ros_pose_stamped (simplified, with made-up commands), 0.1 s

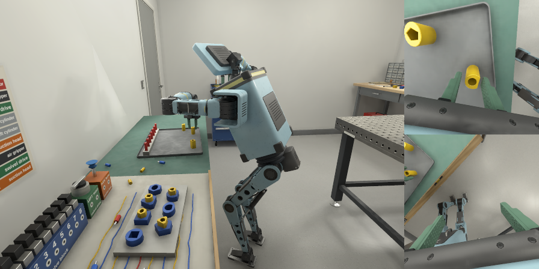R 307 -303 331, 0 0 -100, 0 -100 0, 110. L 446 -14 55, 0 0 -100, -98 -17 0, 39. Base. Camera -381 1263 528, 48 -81 -33, -87 -49 -4
right_pose: {position: {x: 0.3072, y: -0.3029, z: 0.3311}, orientation: {x: -1.000, y: 0.000, z: 0.000, w: 0.002}}
right_gripper: {position: 0.1100}
left_pose: {position: {x: 0.4463, y: -0.0144, z: 0.0549}, orientation: {x: -0.766, y: 0.643, z: -0.001, w: 0.002}}
left_gripper: {position: 0.0392}
base: {forward: 0.0000, left: 0.0000, turn_left: 0.000}

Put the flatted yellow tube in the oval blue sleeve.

left_pose: {position: {x: 0.4463, y: -0.0144, z: 0.0544}, orientation: {x: -0.766, y: 0.643, z: -0.001, w: 0.002}}
left_gripper: {position: 0.0162}
base: {forward: -0.0001, left: 0.0002, turn_left: 0.000}
